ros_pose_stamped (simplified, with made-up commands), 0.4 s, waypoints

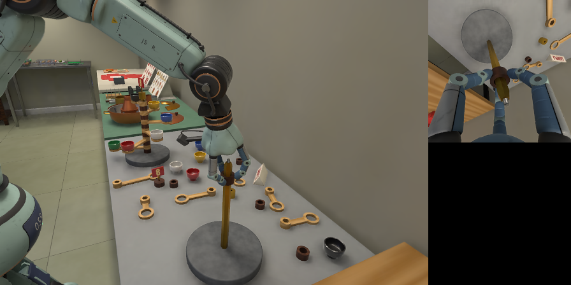R 556 -241 269, 23 10 -97, 84 48 25, 29, tips 0 -22 146, 20 12 146, -20 11 146. Base. Camera 291 -719 595, 39 83 -40, 91 -42 2
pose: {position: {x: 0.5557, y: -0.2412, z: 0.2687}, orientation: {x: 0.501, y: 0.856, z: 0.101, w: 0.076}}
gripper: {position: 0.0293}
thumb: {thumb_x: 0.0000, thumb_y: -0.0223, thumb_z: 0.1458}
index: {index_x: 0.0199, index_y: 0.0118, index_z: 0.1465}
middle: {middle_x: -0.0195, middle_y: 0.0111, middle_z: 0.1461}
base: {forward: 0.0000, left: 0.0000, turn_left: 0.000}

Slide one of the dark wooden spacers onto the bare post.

pose: {position: {x: 0.5526, y: -0.2436, z: 0.2187}, orientation: {x: 0.485, y: 0.834, z: 0.228, w: 0.132}}
gripper: {position: 0.0143}
thumb: {thumb_x: 0.0000, thumb_y: -0.0124, thumb_z: 0.1420}
index: {index_x: 0.0066, index_y: 0.0005, index_z: 0.1389}
middle: {middle_x: -0.0060, middle_y: 0.0012, middle_z: 0.1387}
base: {forward: -0.0001, left: 0.0002, turn_left: 0.000}
